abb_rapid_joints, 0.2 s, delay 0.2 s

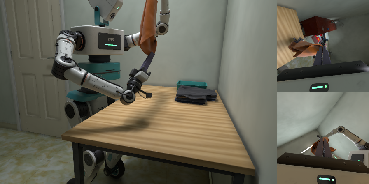R joints 61 37 -93 77 41 81 8, 489 -60 1098, 2 70 72, -84 40 -37, 3. L joints 109 18 -32 73 99 -95 89, 454 0 1425, 26 -83 -50, 15 -48 87, 4. Torso joints 345. Base. Camera 997 -857 1120, -58 79 -22, 80 59 2
T_ROB_R: MoveAbsJ [61.3,37.4,-92.8,76.5,41.5,81.2,8.2], vmax, fine, tool0;
T_ROB_R: g_MoveTo 2.9;
T_ROB_L: MoveAbsJ [108.8,17.6,-32.1,73.5,98.8,-94.8,89.0], vmax, fine, tool0;
T_ROB_L: g_MoveTo 4.0;
Set_torso [344.9];
Set_base [0.0,0.0,0.0];

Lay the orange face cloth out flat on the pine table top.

T_ROB_R: MoveAbsJ [65.3,44.5,-92.8,84.9,41.1,69.0,5.5], vmax, fine, tool0;
T_ROB_R: g_MoveTo 0.3;
T_ROB_L: MoveAbsJ [106.6,23.3,-29.6,77.8,101.2,-98.2,90.0], vmax, fine, tool0;
T_ROB_L: g_MoveTo 0.0;
